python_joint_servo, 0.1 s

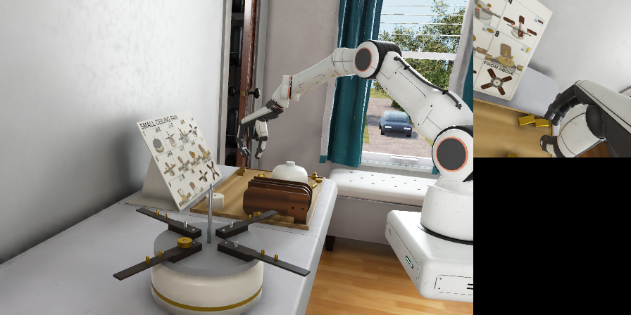R joints 57 52 58 15 45 -56, 565 -641 87, 0 0 -100, 87 -50 0, 31, tips 21 40 177, 34 93 178, 9 93 178, -14 57 94, -30 56 84. Torso joints 417. Base. Camera 479 927 432, 9 -97 -23, -99 -10 5
arm.servo_j([1.003, 0.906, 1.018, 0.260, 0.792, -0.974])
arm.gripper.move(0.031)
arm.move_thumb(0.021, 0.040, 0.177)
arm.move_index(0.034, 0.093, 0.178)
arm.move_middle(0.009, 0.093, 0.178)
arm.move_ring(-0.014, 0.057, 0.094)
arm.move_little(-0.030, 0.056, 0.084)
torso.move(0.417)
base.move(0.000, 0.000, 0.000)

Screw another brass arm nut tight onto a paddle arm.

arm.servo_j([1.013, 0.772, 1.233, 0.343, 0.718, -1.041])
arm.gripper.move(0.032)
arm.move_index(0.034, 0.094, 0.178)
arm.move_little(-0.030, 0.055, 0.084)
